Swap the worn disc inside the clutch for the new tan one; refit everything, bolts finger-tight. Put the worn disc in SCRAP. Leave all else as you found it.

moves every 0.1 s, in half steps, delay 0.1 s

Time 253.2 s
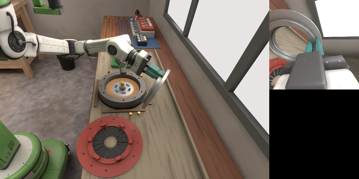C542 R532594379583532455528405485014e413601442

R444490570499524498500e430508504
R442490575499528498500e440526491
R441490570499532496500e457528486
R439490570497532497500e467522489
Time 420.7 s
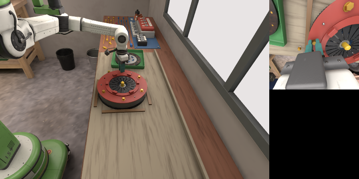C542 R486646456501600500525500403013e405572454

R498498501501612502500e504488502
R498498501501612502500
R498500501501612502500e504488502
R498500501500612500500
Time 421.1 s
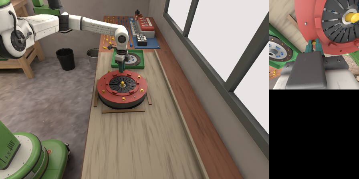C542 R486646456500600500447500415013e405570455

R497500503500612500500e501488502
R497500503501612502500
R497500503503612500500
R498500501503612500500e501492502
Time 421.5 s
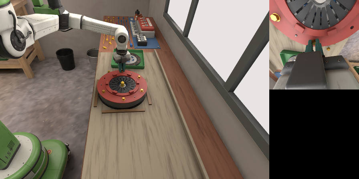C542 R486646455500600500402500479013e406568455

R500500503500612500500
R500500503500612500500e501488502
R500500503502612499500
R500500503502612499500
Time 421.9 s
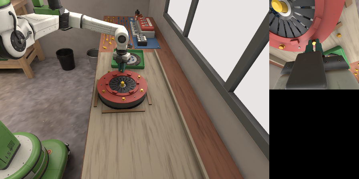C542 R486646456500600500423500564013e406566455

R500498503502612499500e503496500
R500498503502588499510
R500498503502546499500
hold
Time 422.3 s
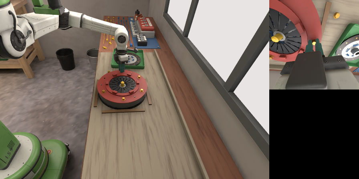C542 R486646456500600500464500593014e406566455

hold
hold
hold
R502500499500476500500
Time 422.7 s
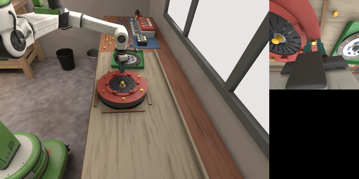C542 R486646456500600500463500593023e406566455

R502500499500434500500e500502500
R500500500500402500500
R499498498500390500500e500502500
R499498498500388500500
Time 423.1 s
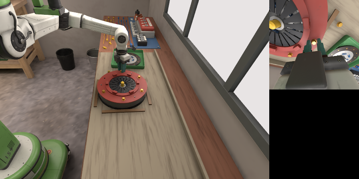C542 R486646456500600500417500556023e406567455

R500500500500388500500e502506499
R500500500500388500500
R500500500500388500500e500500500
R500500500500388500500
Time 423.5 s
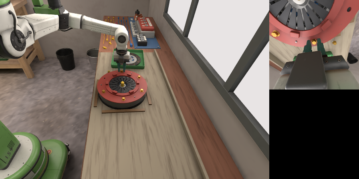C542 R486646456500600500405500470023e406568455

R500498500500388500500
R500498500500388500500e499510498
R499500498500388500500
R500500500500388500500e497502500
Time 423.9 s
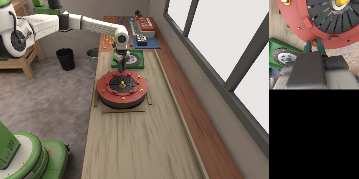C542 R486646456500600500447500415023e405570455

R500500500500388500500
R500498500500388500500
R499498498500388500500e496510498
R500498500500388500500
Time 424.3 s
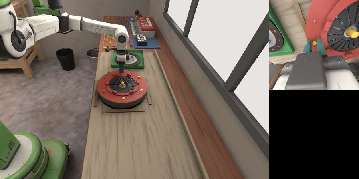C542 R486646456500600500525500403023e405571454

R500500500500388500500e499506498
R500500500500388500500
R500498500500388500500e499510498
R500500500500388500500
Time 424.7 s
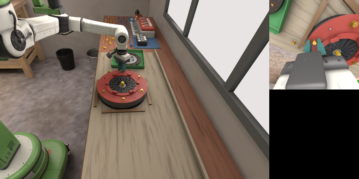C542 R486646456500600500592500460023e405573454

R499500498500388500500e496510498
R499500498500388500500
R500498500500388500500e496508498
R500500500500388500500
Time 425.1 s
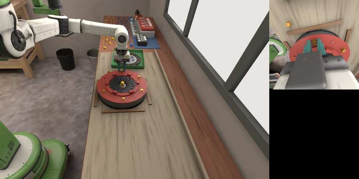C542 R486646456500600500592500538023e404576453

R500500500500388500500
R500500500500412500500e497512497
R500498500502456499500
hold
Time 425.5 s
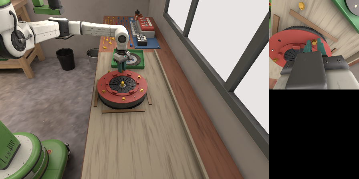C542 R486646456500600500563500578023e404578453

R500500500500500500500
hold
hold
R499500498500500500485
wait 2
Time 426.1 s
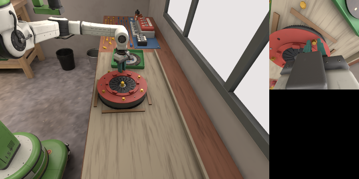C542 R486646456500600500563500578023e404578453

R500498500
hold
hold
R500498500500508500500
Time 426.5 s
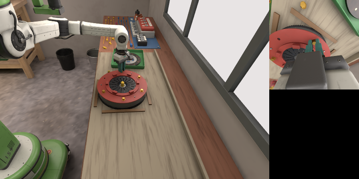C542 R486646456500600500563500578013e404578453

R500498500500544500500
R500498500500586500500e503488503
R500498500500606500500
R500498500500610500500e501482504
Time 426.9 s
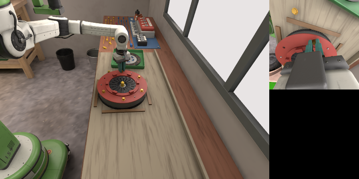C542 R486646456500600500593500538013e404577453

R500498500500612500500
R500498500500612500500e503484503
R499498498500612500500
R499498498500612500500
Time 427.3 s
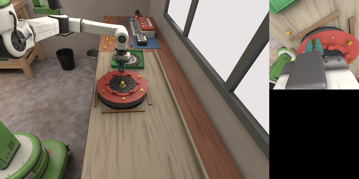C542 R486646456500600500591500459013e405574454

R497498500500612500500e503486503
R497498500500612500500
R497498500500612500500
R497498500501612502500e501488502
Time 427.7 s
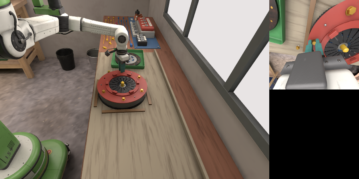C542 R486646456500600500534500406013e405572454

R497498500501612502500
R497498500501612502500e504486502
R498498501500612500500
R498498501500612500500e501490502
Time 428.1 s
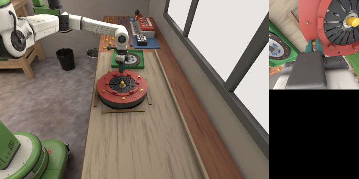C542 R486646456500600500456500410013e405570455

R497498503501612502500
R497498503503612500500e501490502
R498498501502612499500
R498498501500612500500e501488502
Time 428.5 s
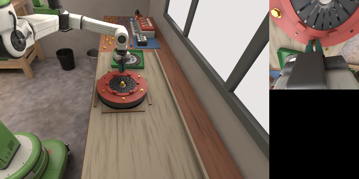C542 R486646455500600500405500470013e406569455

R498498501501612502500
R500498503503612500500
R500498503500612500500e503494500
R500498503500612500500
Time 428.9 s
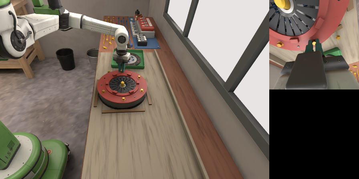C542 R486646456500600499418500557013e406567455

R500498503502612499500e501490502
R500498503502604499510
R500498503502566499500
R500498503500526500500
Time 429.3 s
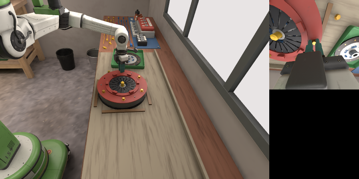C542 R486646456500600500462500593013e406566455

hold
hold
hold
R500500497502492499500
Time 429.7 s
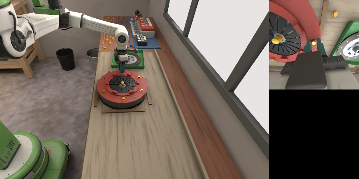C542 R486646456500600500464500593023e406566455

R500500497502456499500e503498500
R500500500500416500500
R500500500500396500500
R500500500500392500500e497502500
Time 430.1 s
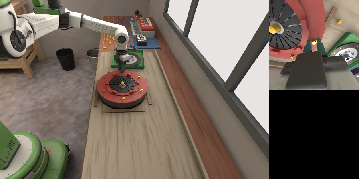C542 R486646456500600500424500565023e406567455

R500498500500392500500
R500498500500390500500
R499500498500390500500e497504500
R499500498500392500500
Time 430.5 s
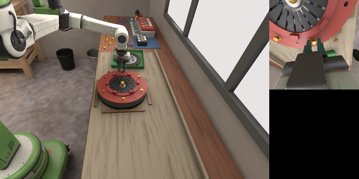C542 R486646456500600500400500492023e406568455

R500498500500392500500
R500500500500390500500e499508498
R500500500500390500500
R500500500500392500500e500502500
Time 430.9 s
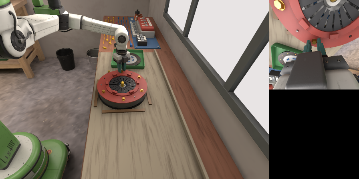C542 R486646456500600500443500418023e405569455

R500500500500392500500
R500498500500392500500
R499498498500390500500e499508498
R500498500500398500500
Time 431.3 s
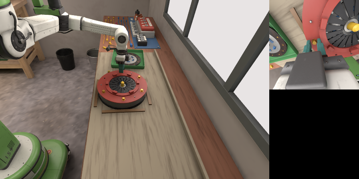C542 R486646456500600500507500400023e405571454

R500500500500434500500
hold
R500500500500496500500
hold
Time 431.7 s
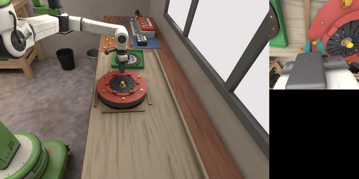C542 R486646456500600500536500407023e405572454

hold
R499498498500500500484
hold
hold
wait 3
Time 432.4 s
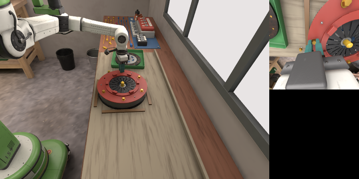C542 R486646456500600500536500407013e405572454

R498500501500522500500
R498500501500562500500e501490502
R500500500500590500500
R500500500500600500500
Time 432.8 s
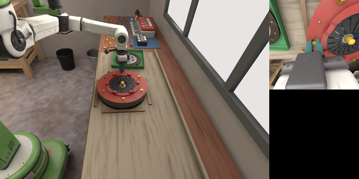C542 R486646456500600500509500400013e405571454

R500500500500602500500e501490502
R500500500500602500500
R500500500500602500500
R500500500500602500500e501490502
